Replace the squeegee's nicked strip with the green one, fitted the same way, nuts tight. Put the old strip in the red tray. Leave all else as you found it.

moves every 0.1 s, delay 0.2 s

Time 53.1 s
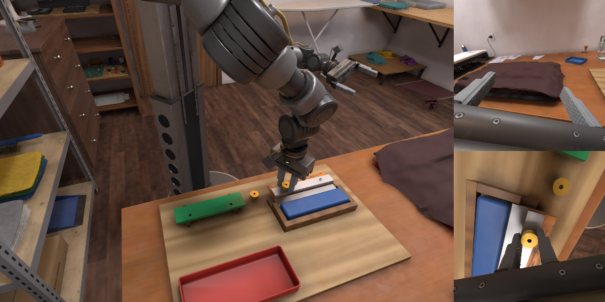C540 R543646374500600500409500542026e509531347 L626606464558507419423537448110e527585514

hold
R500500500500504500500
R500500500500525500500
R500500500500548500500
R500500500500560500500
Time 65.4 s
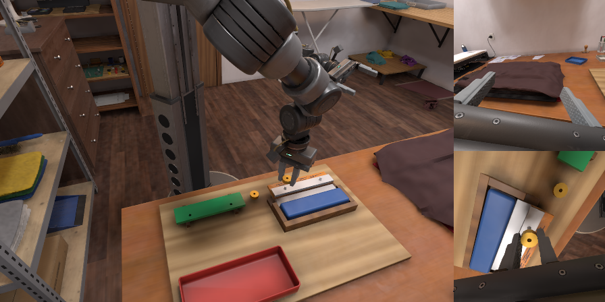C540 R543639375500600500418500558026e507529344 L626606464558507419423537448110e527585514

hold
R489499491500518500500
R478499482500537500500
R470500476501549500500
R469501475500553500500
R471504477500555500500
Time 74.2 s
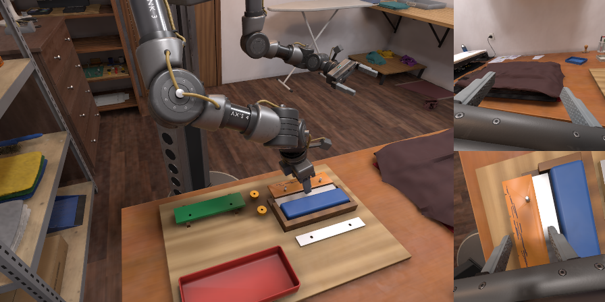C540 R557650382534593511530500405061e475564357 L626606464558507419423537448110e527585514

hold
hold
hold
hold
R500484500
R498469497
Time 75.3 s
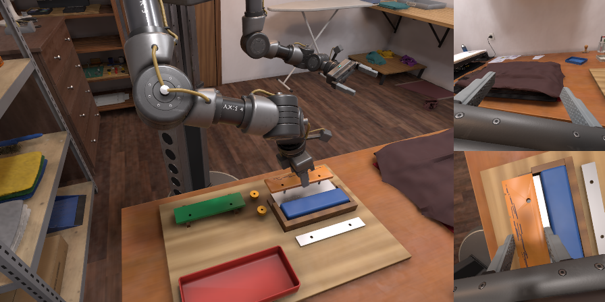C540 R547637371534594511530500405049e464558346 L626606464558507419423537448110e527585514

R455500455
R455500454500499500500
R455500454
R455500454
R455501455
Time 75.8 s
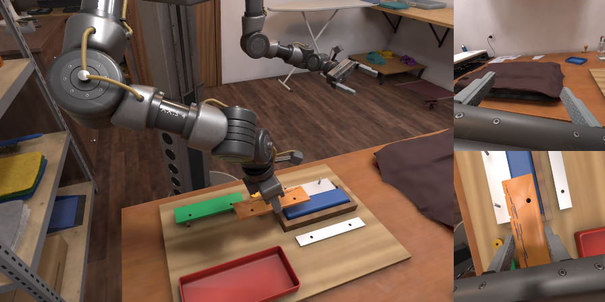C540 R525637350534593511531500405049e442547336 L626606464558507419423537448110e527585514

R463503463
R473506473
R486505485
hold
R500500500
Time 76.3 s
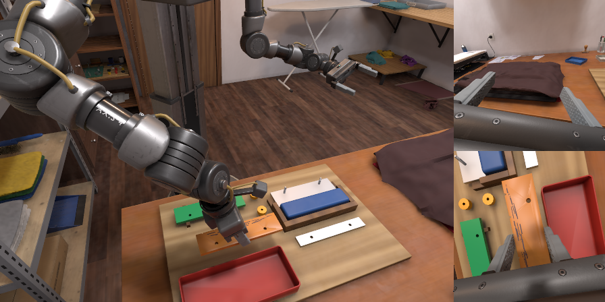C540 R506639330534593512531500405049e432540333 L626606464558507419423537448110e527585514

hold
R500500498
R501501484
R503503468500501500500
R505510454
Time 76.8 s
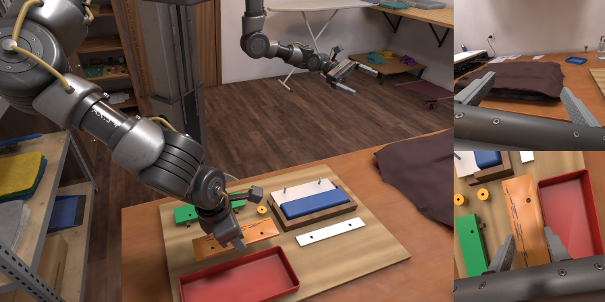C540 R506639329534593511531500405049e433540333 L626606464558507419423537448110e527585514

R505517451500501501500
R503525465
R501531485
R500526498
R499515501
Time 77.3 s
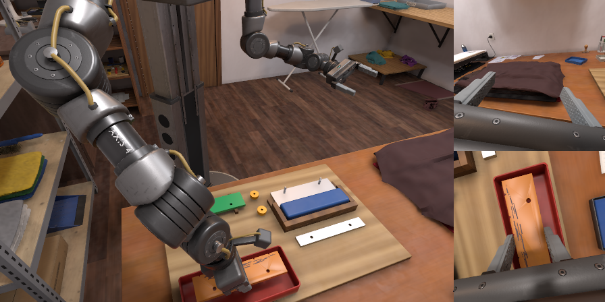C540 R508650309534593512530501405049e449545334 L626606464558507419423537448110e527585514

R499507500
R500504500500500500510
hold
hold
hold
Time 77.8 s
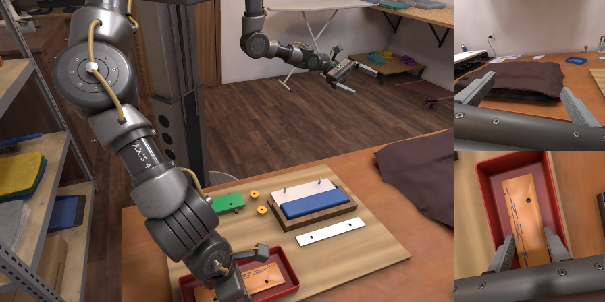C540 R507654309534593511530500405050e453548336 L626606464558507419423537448110e527585514

hold
hold
R500484501
R499468503500500500503
R492461515e456476487
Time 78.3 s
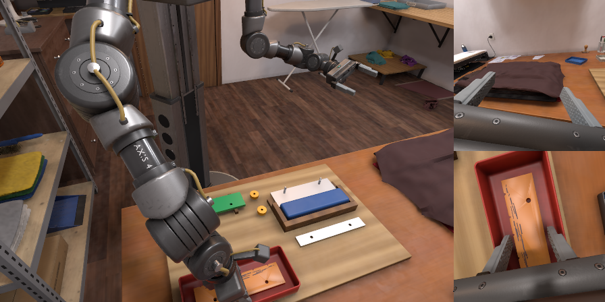C540 R508650309533594511530500405059e451547335 L626606464558507419423537448110e527585514

R485467534e452477492
R479479549500500501500
R476492558500499501500
R474499563500499501500
R474500563
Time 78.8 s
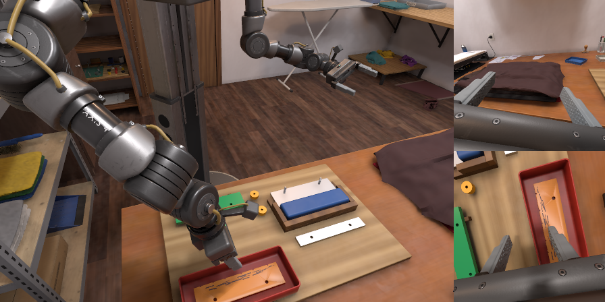C540 R498639331532594510531500405062e429537333 L626606464558507419423537448110e528585514

R474500561500499501500
R475502558
R481510545
R488518529
R495515513
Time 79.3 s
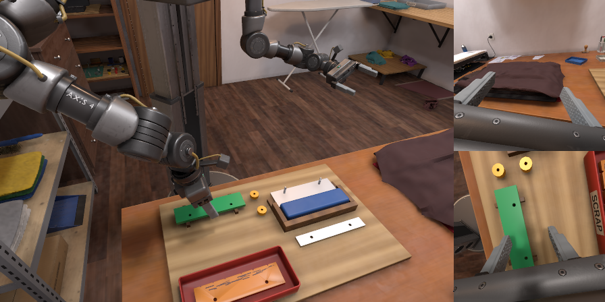C540 R486641359531595510531500405062e416537338 L626606464558507419423537448110e528585514

R499506503500500501500
hold
hold
R503510502
R506519504
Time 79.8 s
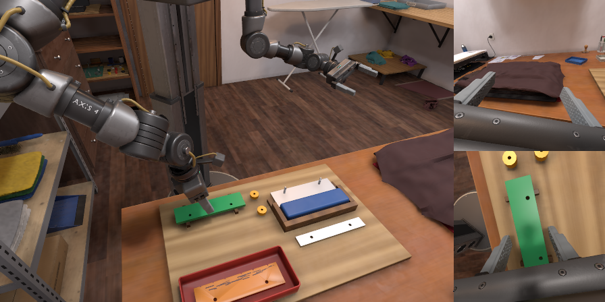C540 R486645361530595510531500405062e416540340 L626606464558507419423537448110e527585514

R506519503
R505513501
R503507501
R501503501500500500476
hold
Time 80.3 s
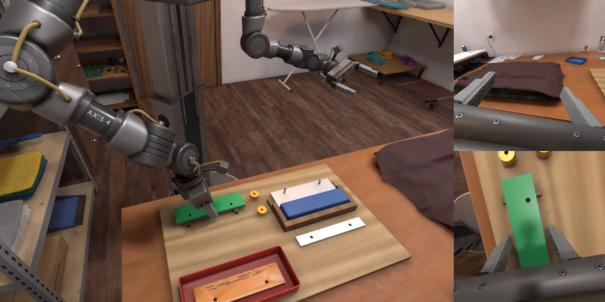C540 R488652362530595510531500405062e419546343 L626606464558507419423537448110e527585514

hold
hold
hold
hold
R501485501
R506471503
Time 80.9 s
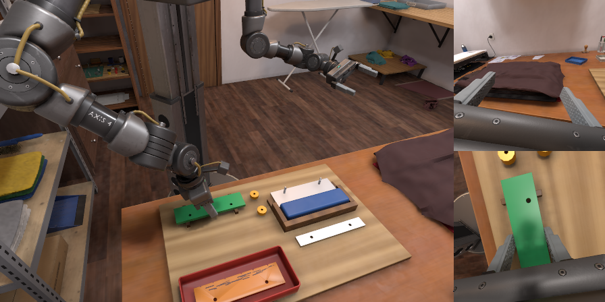C540 R488652362530595510531500405049e419546343 L626606464558507419423537448110e527585514

R523469509
R541476516e526509495
R554486521e540522501
R559495522e547528507
R559500524
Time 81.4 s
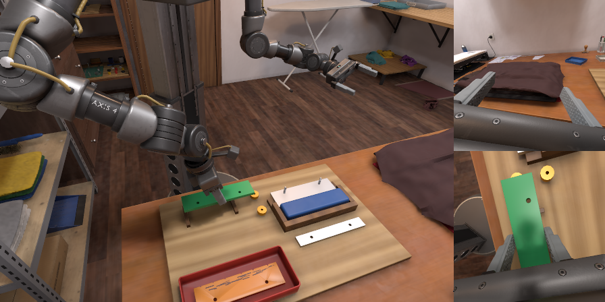C540 R500640367530595510531500405049e428548340 L626606464558507419423537448110e527585514

R558500524
R558499524
R559499523
R559499523
R556500523
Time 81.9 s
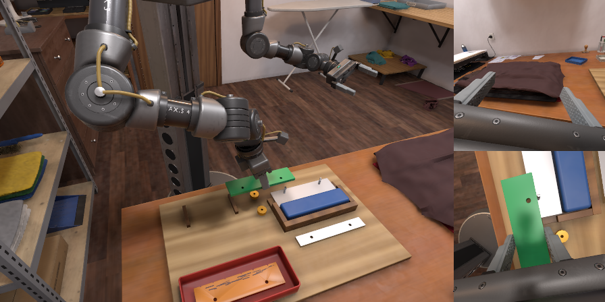C540 R531640379530595510531500405049e456561349 L626606464558507419423537448110e527585514

R546503519
R533507514
R517505507
hold
hold
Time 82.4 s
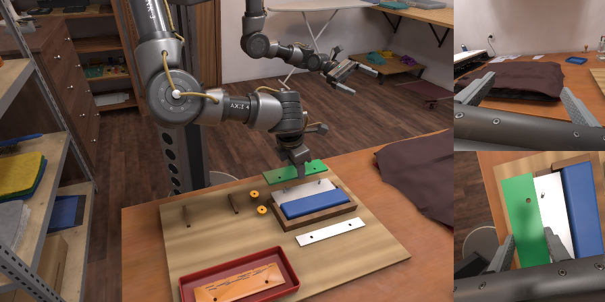C540 R555642388529595510531500405049e477565358 L626606464558507419423537448110e527585514

hold
R501500492499501498500
R504500484498501496500
R503500484
R502500488499500497500
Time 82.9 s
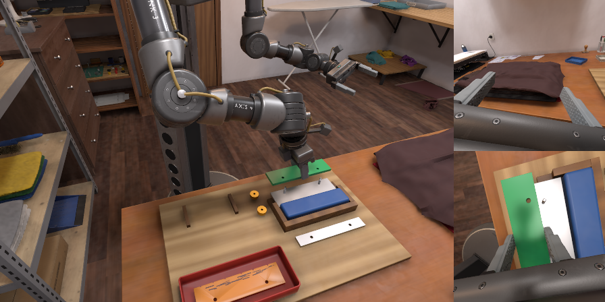C540 R556642386531595509531499405049e475564357 L626606464558507419423537448110e527585514

R501501493
R500503498
R500504500
R500504501
R500504501
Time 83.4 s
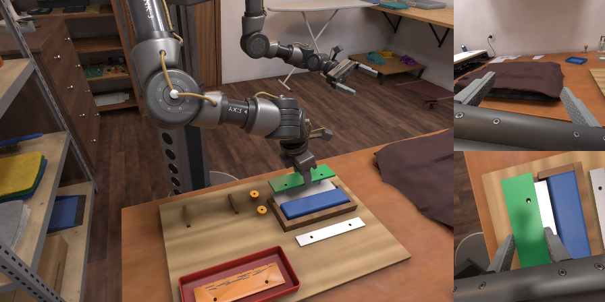C540 R557643382535593508531496405049e474564356 L626606464558507419423537448110e527585514

R500505501
R500507500
R500510500
R500512500501500503500
R500512500503500505500
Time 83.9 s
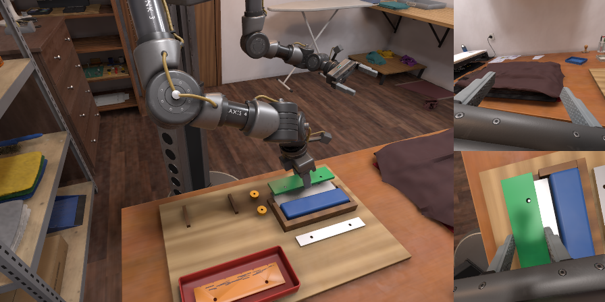C540 R557647382535594508530497405049e474565357 L626606464558507419423537448110e527585514

R500507500502500504500
R500502500501500502500
R499501500
hold
R499501500500500501513
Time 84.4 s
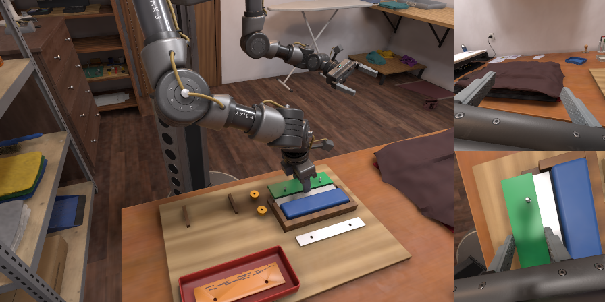C540 R557650382530595510530501405049e477565359 L626606464558507419423537448110e527585514

hold
hold
hold
hold
hold
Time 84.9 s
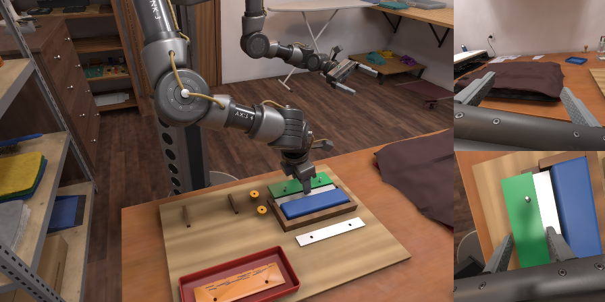C540 R557650382530595510530501405062e478565359 L626606464558507419423537448110e527585514

R500486500e500494492
R501472496500500500477
R506471478500500499500
R510479459500500499500
R514489446501500498500
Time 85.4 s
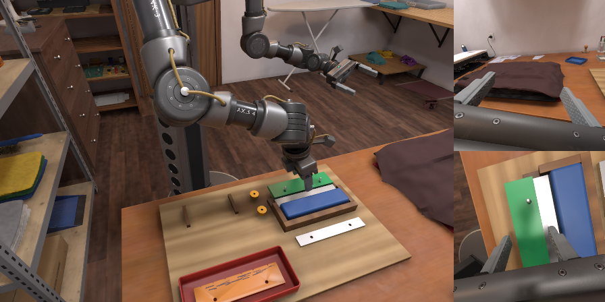C540 R557643380530595510531501405062e478562354 L626606464558507419423537448110e527585514

R516497440
R516502440500500498500
R515506444500500498500
R510517462500500498500
R505524480
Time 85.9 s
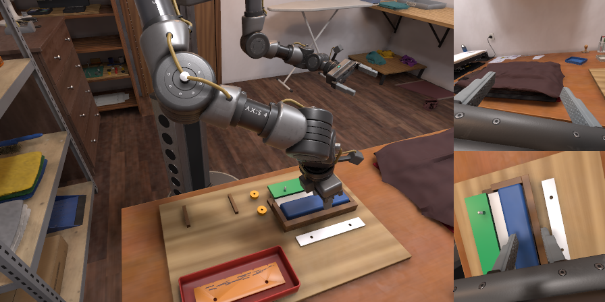C540 R565641348533594511531501405039e485552348 L626606464558507419423537448110e527585514

R501519493
hold
hold
hold
R503511501
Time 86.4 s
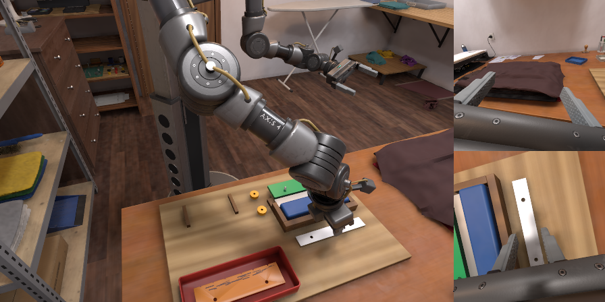C540 R567647343534593511531500405039e491552351 L626606464558507419423537448110e527585514

R507520503
R508519504
R506512502
R503507501
R501503500500500500477
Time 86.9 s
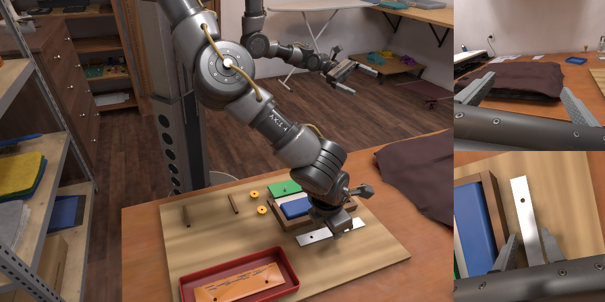C540 R569654344534593511531500405039e501552358 L626606464558507419423537448110e527585514

hold
hold
hold
hold
hold
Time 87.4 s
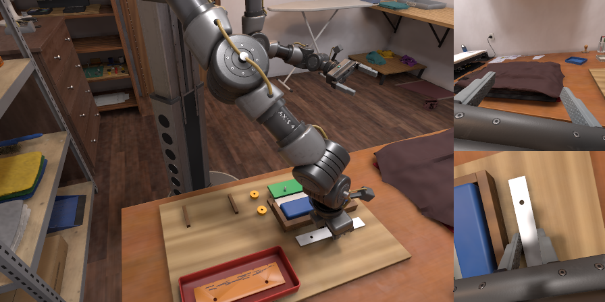C540 R570655344534593511531500405027e504552360 L626606464558507419423537448110e527585514

R500487501
R500472501
R496464510
R490466526e460509483
R485476543
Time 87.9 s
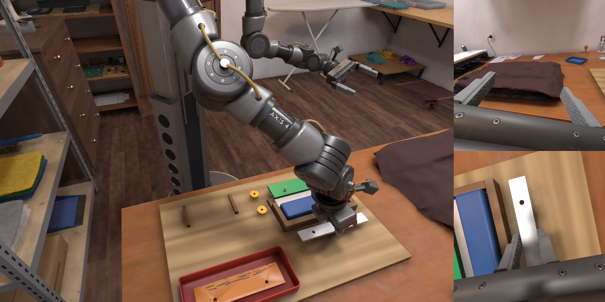C540 R569646346534593511530500405027e492553352 L626606464558507419423537448110e527585514

R482489555
R480498563
R480500563
R483503554
R486507542
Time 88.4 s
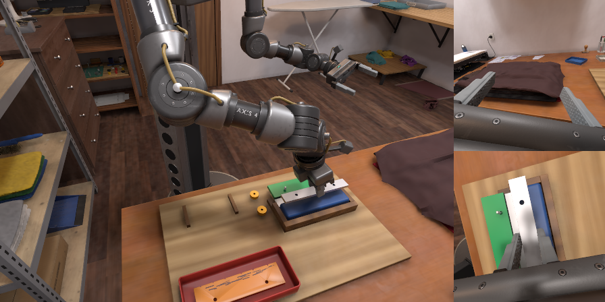C540 R560640373534593511530500405027e476562354 L626606464558507419423537448110e527585514

R492507525
R497503511
hold
hold
hold
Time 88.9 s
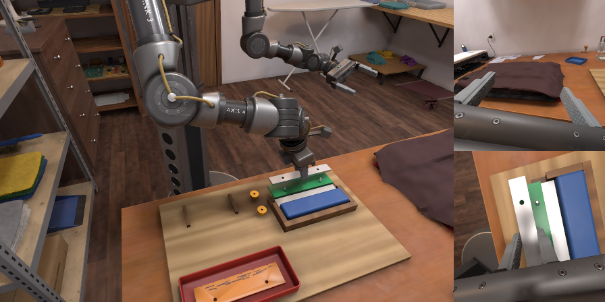C540 R556642385534593511531500405027e473566359 L626606464558507419423537448110e527585514

hold
R501500492499500498500
R503500485498500496500
R503500484498500496500
R502500489499500497500
R501501494
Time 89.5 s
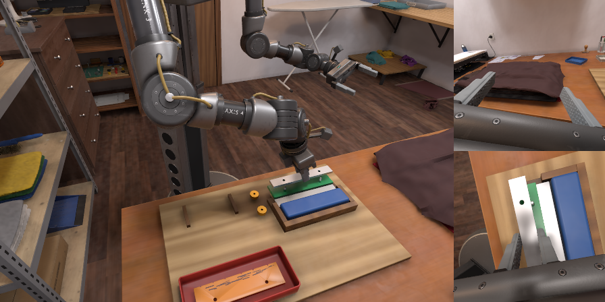C540 R557642381537592510531498405027e471566357 L626606464558507419423537448110e527585514

R500502499
R500503501
R500505501
R500505501
R499505501
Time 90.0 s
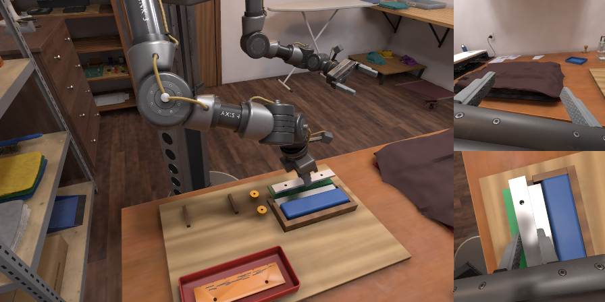C540 R558643379539592509530497405027e470566357 L626606464558507419423537448110e527585514

R499506500
R499507500
R500507500501500503500
R501506500502500505500
R501504500502500504500
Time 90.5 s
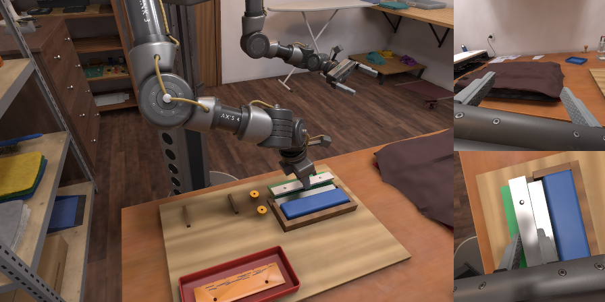C540 R558647379537592510531498405027e471566358 L626606464558507419423537448110e527585514

R501501500
hold
hold
R499501499500500500512
hold
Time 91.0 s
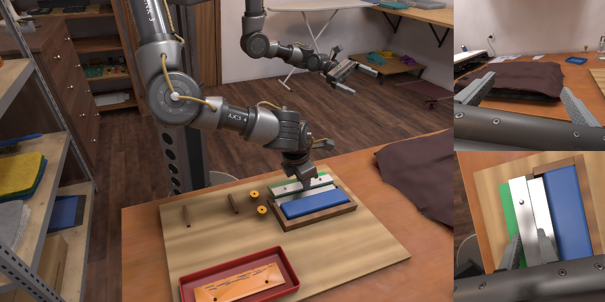C540 R558648379534593511531500405027e474566359 L626606464558507419423537448110e527585514

hold
hold
hold
hold
R500487500493481498500
R497476500486461497497
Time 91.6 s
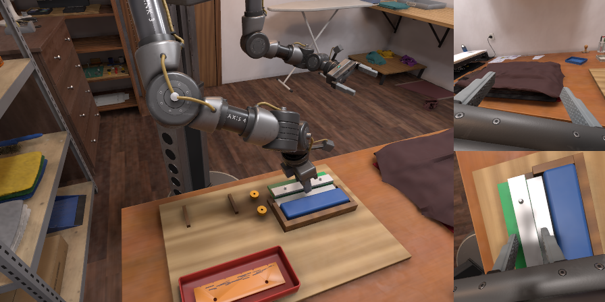C540 R558648379534593511531500405039e474566359 L626606464558507419423537448110e527585514

R484476498482450499500
R469484496481447502500
R454491493482445507500
R444497492484445511500
R438501491486445513500e501480481
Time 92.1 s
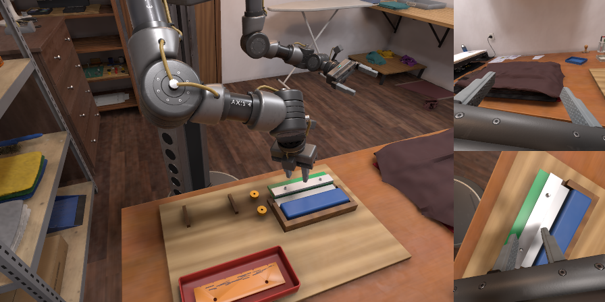C540 R546639378524597508591480464036e474556346 L626606464558507419423537448110e527585514

R441503492488445514500
R457508494492445511500
R475512497496448507500
R489510498498467503500
R497504500
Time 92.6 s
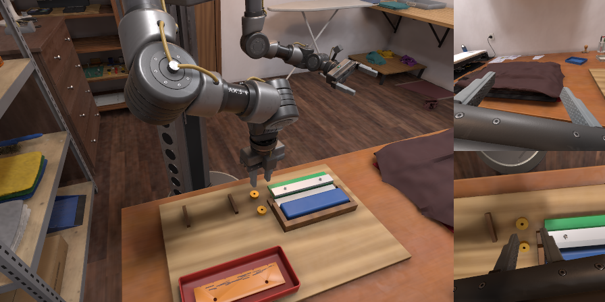C540 R521642374500600500576500565036e475549340 L626606464558507419423537448110e527585514

R500500500500498500500
hold
R500500500
R500502500
R499512500
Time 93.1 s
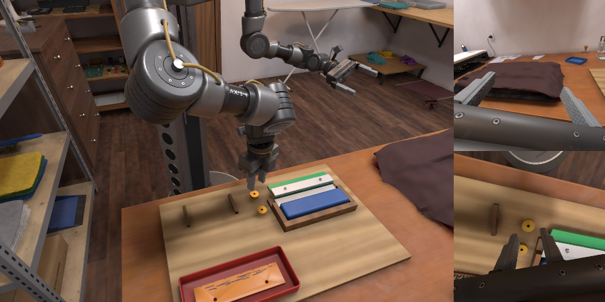C540 R521643374500600500573500569036e475549340 L626606464558507419423537448110e527585514

R498522500
R498525500
R499522501
R500516501
R500512500
